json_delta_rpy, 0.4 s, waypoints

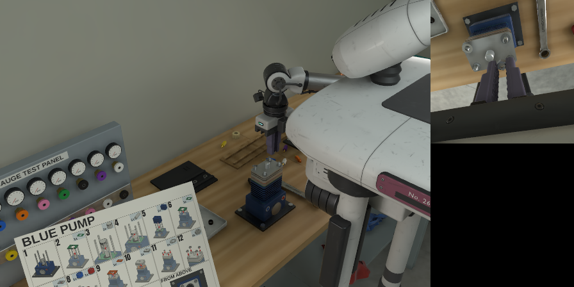R 511 -99 1047, 0 0 -100, 0 -100 0, 12. Base. Camera -176 713 1751, 64 -55 -54, -67 -74 -3

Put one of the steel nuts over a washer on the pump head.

{"arm": {"position": {"x": -15.5, "y": -11.2, "z": -18.7}, "rotation": {"roll": -0.1, "pitch": 0.4, "yaw": 0.7}, "grip": 0.08}, "base": {"forward": 0.1, "left": 0.0, "turn_left": 0.0}}
